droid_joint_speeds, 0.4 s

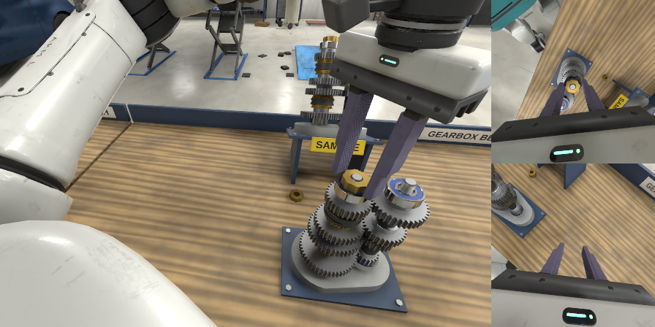R joints 96 42 -86 77 -74 76 -31, 593 -173 145, 19 41 -89, 91 -41 0, 46. L joints 116 27 -86 97 -65 102 -127, 409 91 237, 0 0 -100, 34 94 0, 45. Torso joints 317. Base. Head 40 40. Camera 135 55 455, 58 49 -64, 65 -76 0

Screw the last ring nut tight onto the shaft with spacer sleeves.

[-0.01, 0.00, 0.00, 0.00, 0.00, -0.01, 0.00, 0.64, 0.23, 0.03, -0.15, -0.14, 0.17, 0.01, 0.20, 0.60, 0.004, 0.000, 0.000, 0.000, 0.00, 0.00]
